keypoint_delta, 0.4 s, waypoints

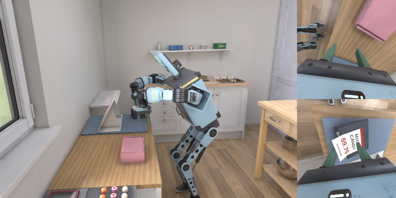R -137 655 2108, 10 91 -40, 24 -42 -88, 60. L -52 606 1539, -1 100 0, -96 -1 -29, 60. Base. Camera 1567, -1 27 96, 100 3 0

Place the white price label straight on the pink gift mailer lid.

R505489481499495508488528546 L500500500 B500500500
